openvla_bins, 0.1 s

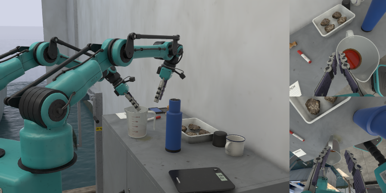R 70 4 1504, -29 91 30, -29 21 -93, 50. L -38 60 1630, 61 78 15, -6 24 -97, 6. Camera 590, 2 -97 -23

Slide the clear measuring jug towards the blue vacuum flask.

128 128 128 128 128 128 109 130 131 126 128 134 129 0
